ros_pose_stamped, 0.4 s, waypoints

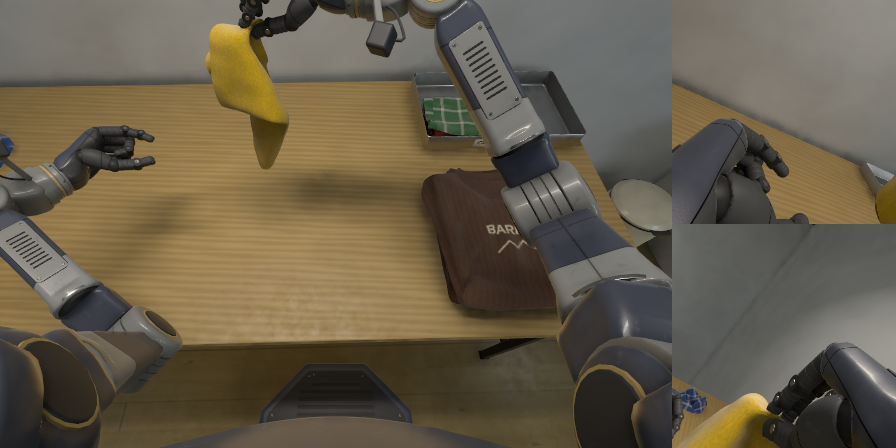R 558 114 1229, 16 73 -67, 14 65 74, 0, tips 18 36 124, 22 52 126, 5 49 127, -13 47 122, -27 49 109. L 523 352 1017, 27 -91 -33, -96 -27 -5, 23, tips 15 -21 124, 15 -73 125, 6 -43 74, -10 -40 65, -21 -39 59. Base. Head 0 60. Camera 101 1 1480, 49 0 -87, 0 -100 0
right_pose: {position: {x: 0.5575, y: 0.1138, z: 1.2290}, orientation: {x: 0.098, y: 0.908, z: 0.405, w: 0.045}}
right_gripper: {position: 0.0003}
right_thumb: {thumb_x: 0.0183, thumb_y: 0.0356, thumb_z: 0.1242}
right_index: {index_x: 0.0217, index_y: 0.0522, index_z: 0.1262}
right_middle: {middle_x: 0.0049, middle_y: 0.0495, middle_z: 0.1269}
right_ring: {ring_x: -0.0127, ring_y: 0.0468, ring_z: 0.1218}
right_little: {little_x: -0.0272, little_y: 0.0493, little_z: 0.1094}
left_pose: {position: {x: 0.5234, y: 0.3524, z: 1.0169}, orientation: {x: 0.641, y: -0.503, z: 0.474, w: 0.335}}
left_gripper: {position: 0.0226}
left_thumb: {thumb_x: 0.0152, thumb_y: -0.0205, thumb_z: 0.1242}
left_index: {index_x: 0.0151, index_y: -0.0730, index_z: 0.1251}
left_middle: {middle_x: 0.0063, middle_y: -0.0433, middle_z: 0.0739}
left_ring: {ring_x: -0.0098, ring_y: -0.0399, ring_z: 0.0655}
left_little: {little_x: -0.0211, little_y: -0.0391, little_z: 0.0592}
base: {forward: 0.0000, left: 0.0000, turn_left: 0.000}
head: {pan: 0.000, tilt: 1.050}

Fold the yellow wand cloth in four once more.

right_pose: {position: {x: 0.5575, y: 0.1138, z: 1.2291}, orientation: {x: 0.098, y: 0.908, z: 0.405, w: 0.045}}
right_gripper: {position: 0.0000}
right_thumb: {thumb_x: 0.0203, thumb_y: 0.0738, thumb_z: 0.1041}
right_index: {index_x: 0.0180, index_y: 0.0259, index_z: 0.1135}
right_middle: {middle_x: 0.0050, middle_y: 0.0353, middle_z: 0.1185}
right_little: {little_x: -0.0280, little_y: 0.0500, little_z: 0.1094}
left_pose: {position: {x: 0.5244, y: 0.3123, z: 1.0592}, orientation: {x: 0.609, y: -0.511, z: 0.482, w: 0.369}}
left_gripper: {position: 0.0240}
left_thumb: {thumb_x: 0.0152, thumb_y: -0.0195, thumb_z: 0.1242}
left_index: {index_x: 0.0151, index_y: -0.0740, index_z: 0.1251}
left_middle: {middle_x: 0.0063, middle_y: -0.0432, middle_z: 0.0749}
left_ring: {ring_x: -0.0107, ring_y: -0.0399, ring_z: 0.0659}
left_little: {little_x: -0.0211, little_y: -0.0391, little_z: 0.0602}
head: {pan: -0.001, tilt: 1.051}
